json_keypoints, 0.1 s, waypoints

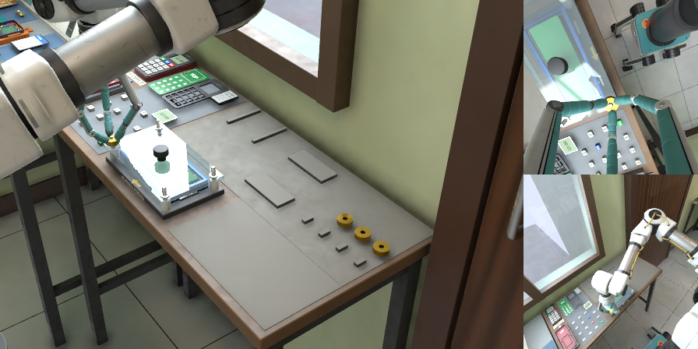R 371 167 63, 0 0 -100, -67 74 0, 15, tips 0 -12 197, 15 5 197, -10 9 197. Base. Camera 42 -926 782, 42 69 -59, 86 -51 1
{"arm": {"points": [371.5, 165.9, 183.4, 383.2, 153.6, 63.4, 359.7, 179.4, 63.5], "thumb": [0.0, -12.5, 196.8], "index": [14.8, 4.6, 197.0], "middle": [-9.8, 9.4, 197.3]}, "base": [0.0, 0.0, 0.000]}

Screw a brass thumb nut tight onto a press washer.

{"arm": {"points": [370.9, 166.5, 172.8, 376.7, 157.7, 52.9, 365.9, 174.5, 52.8], "thumb": [0.0, 0.8, 192.4], "index": [-9.1, -4.9, 188.9], "middle": [8.8, -5.3, 189.0]}, "base": [0.0, 0.1, 0.000]}
